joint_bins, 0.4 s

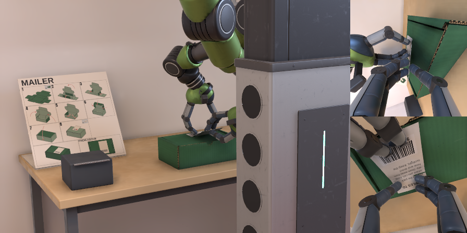R joints -17 27 46 -35 -93 -55, 569 -144 89, 3 0 -100, 23 97 0, 26, tips 0 -23 144, 12 20 145, -12 21 145. L joints -62 27 33 -34 -63 92, 486 -143 104, 90 27 -35, -36 0 -93, 0, tips 0 9 145, 12 -7 146, -12 -6 147. Torso joints 806. Base. Camera -983 707 492, 88 -43 -20, -45 -89 -3

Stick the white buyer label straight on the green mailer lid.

128 128 128 128 128 128 64 128 126 128 128 129 128 128 130 128 128 125 135 129 124 125 40 128 137 128 128 122 128 128 120 128 128 128 128 128
